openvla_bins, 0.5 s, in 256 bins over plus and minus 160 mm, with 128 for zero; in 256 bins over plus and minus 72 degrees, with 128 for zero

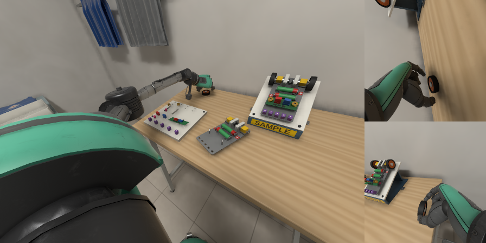R 571 72 298, -45 31 83, 62 -57 55, 27, tips 13 17 124, 15 72 125, 6 46 62, -10 43 56, -22 41 51. L 145 -196 800, 18 8 98, -98 3 17, 44, tips 15 -6 125, 15 -88 125, 7 -44 74, -10 -40 66, -22 -40 59. Base. Head 52 33. Camera 1259, -14 -76 -63

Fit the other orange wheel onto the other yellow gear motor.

128 128 128 128 128 128 33 128 125 128 127 131 129 128 128 128 128 128 128 128 128 128 130 137 135 128 128 128 117 128 128 128 128 128 128 128 128 128 128 128 128 128 128 128 128 128 128 128 128
